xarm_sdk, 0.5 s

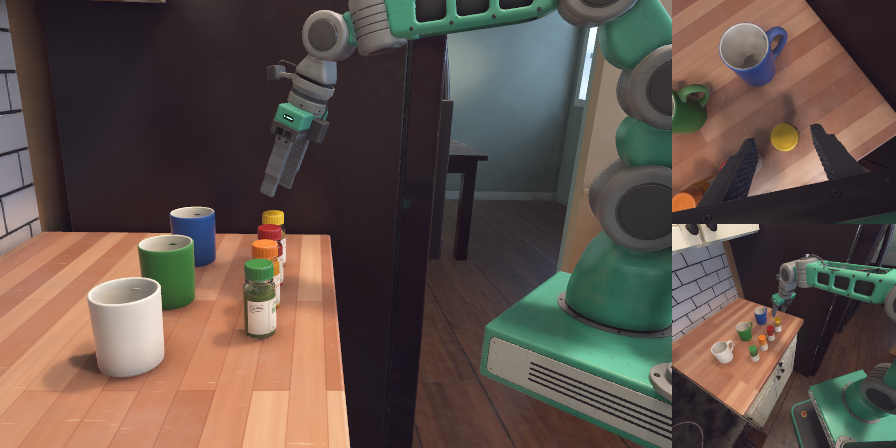R 571 223 1067, 33 14 -93, 40 -92 0, 61. Camera -81 787 1257, 64 -71 -29, -74 -68 3
arm.set_servo_cartesian([571.1, 223.5, 1066.7, -179.9, -20.9, 23.5])
arm.set_gripper_position(469)

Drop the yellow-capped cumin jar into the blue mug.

arm.set_servo_cartesian([574.1, 225.9, 1046.0, -179.9, -20.9, 23.5])
arm.set_gripper_position(480)
